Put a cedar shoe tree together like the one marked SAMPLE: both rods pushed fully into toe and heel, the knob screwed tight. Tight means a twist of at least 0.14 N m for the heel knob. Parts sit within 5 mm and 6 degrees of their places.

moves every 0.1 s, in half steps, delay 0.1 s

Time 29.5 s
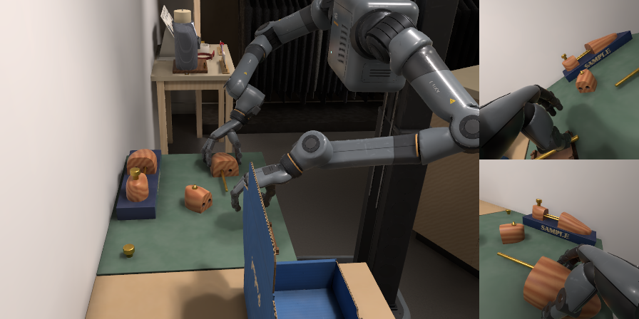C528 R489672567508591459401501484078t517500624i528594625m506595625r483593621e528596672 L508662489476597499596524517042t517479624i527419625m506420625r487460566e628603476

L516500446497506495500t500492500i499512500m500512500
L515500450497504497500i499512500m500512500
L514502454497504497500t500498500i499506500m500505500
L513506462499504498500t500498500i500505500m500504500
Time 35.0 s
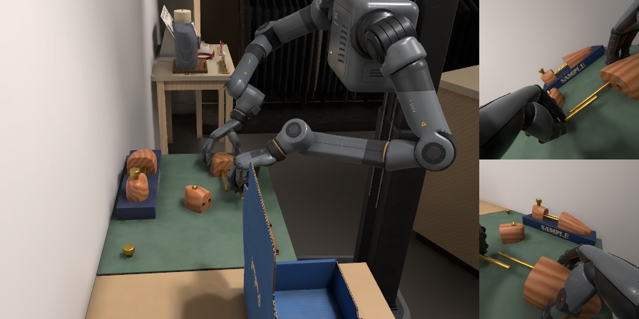C528 R489672567508591459401501484078t517500624i528594625m506594625r483593621e528596673 L500668523474596496595527516002t516463624i524444625m506444625r486458556e618624493

L497518516
hold
L500502500
hold
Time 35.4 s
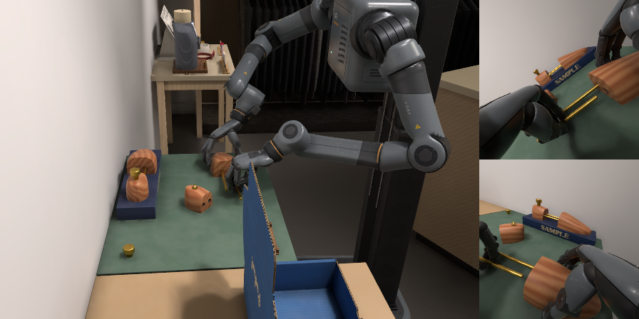C528 R489672567508591459401501484078t517500624i528594625m506594625r483593621e528596673 L499671528473596496595527517002t516463624i524444625m506444625r486458556e617626497

hold
hold
L497500512498500499500
L494500521
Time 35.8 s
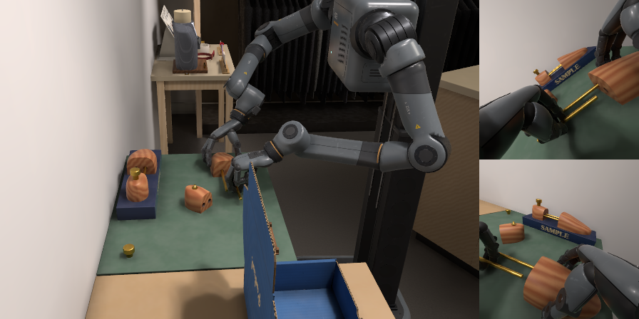C528 R489672567508591459401501484078t517500624i528594625m506594625r483593621e528596673 L499672528473596496595527517002t516463624i524444625m506444625r486458556e617626497

L495500524
L496500520
L496500520
L496500522
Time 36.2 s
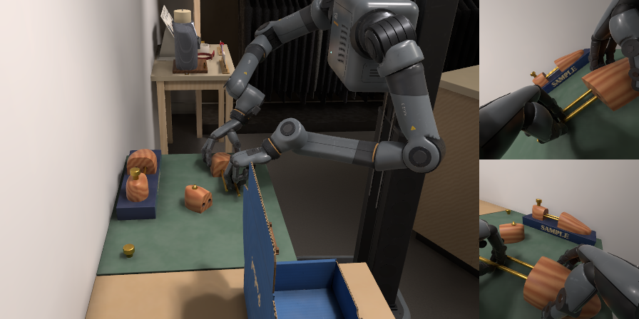C528 R489672567508591459401501484078t517500624i528594625m506594625r483593621e528596673 L498672533473596495595527517002t516463624i524444625m506444625r486458556e615628500

L494500527
L495500532
L495500530
L495500524
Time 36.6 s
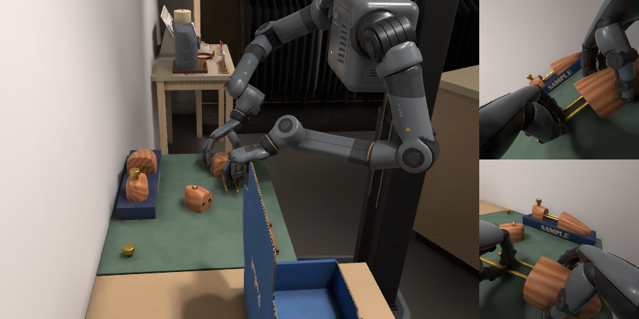C528 R489672567508591459401501484078t517500624i528594625m506594625r483593621e528596673 L497672539473596495595527517002t516463624i524444625m506444625r486458556e613630503

L497498516
L500500508
L499500504
L499500504
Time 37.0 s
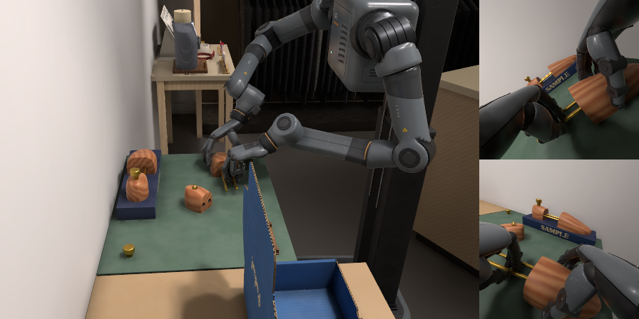C528 R489672567508591459401501484078t517500624i528594625m506594625r483593621e528596673 L497672541473596495595527517002t516463624i524444625m506444625r486458556e612631506

hold
Rt502513501i500494501r499498500
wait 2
Rt503522501i500488501m500494500r499497500 L501500502t501493498i500504499m500503499
Rt503535498i499481500m500490499r499495500 L503496503t500501500i500501500m500501500
Rt503536498i499481500r499495500 L507486504i500499500m500499500e502498494
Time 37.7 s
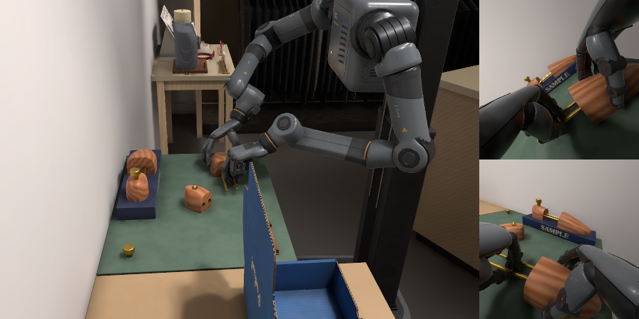C528 R489672567508591459401501484078t517500624i528594625m506594625r483593621e528596673 L497672542473596495595527517003t516464624i524444626m506444625r486458556e612631506

Rt503536497i499480500m500489499r499494500 L506474502500502500500t500501500i500498500m500498500e501496490
Ri499481500r499494500 L500462494498510499500t500501500m500497500e495494475
Rt504536497i499481500r499494500 L492458485497522497500t501505500i501494500m500495500r500501503e485488454
Ri499481500r499494500 L482468476495540496500t501510500i501489500m500490500r500501505e470476418
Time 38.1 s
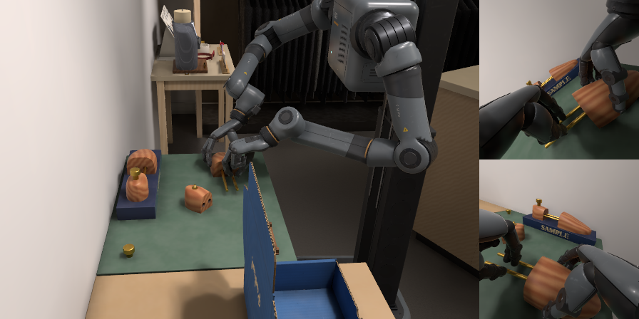C528 R489672567508591458401501483077t517501624i528593625m506594624r483592621e528596673 L497666542473596496596527511008t516466624i524442626m506441625r487458557e612630503

L474480469493556496500t501514499i501486499m500486499r500501505e455456386
L472488467493562494500t500516499i502484499m500483499r500501506e439432369
L472490467493564494500t500517500i502483500m500483500r500501505
L474490469493566496500t500518500i502483500m500482500
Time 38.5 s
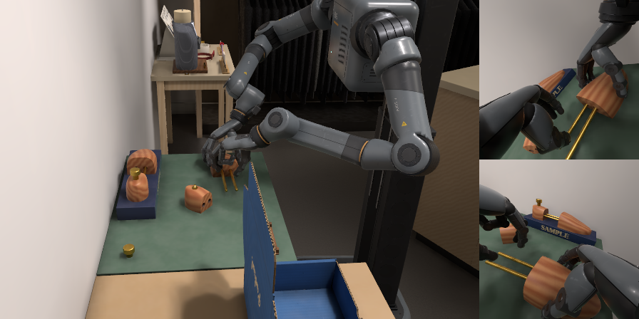C528 R489672567508591459401501483077t518501624i528593625m506594624r483592621e528596673 L492661536476597501593523471041t517482623i526425625m506424624r487460564e602621481

L475488472493566496500t500517500i502484500m500484500r500500502
L477490472493562494500
L476492474493556494500m500495500
L478492475493550494500
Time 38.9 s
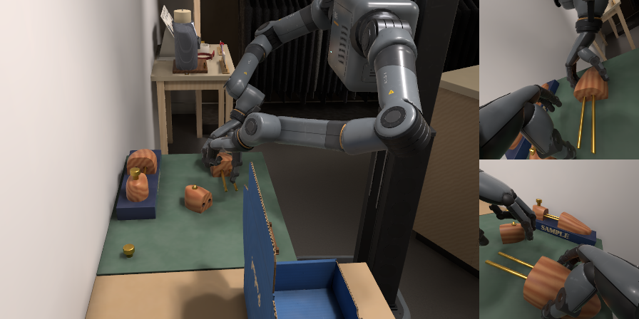C528 R489672567508591459401501484077t518501624i528593625m506594624r483592621e528596673 L487660530481598505569517430078t517500624i528406625m506406624r487460566e582596459

L481492473495544494500
L483492474495540496500e448446501
L482494476493546496500e462492509
Rt501536497i499480500r499494501 L480492477493556494500e458518517
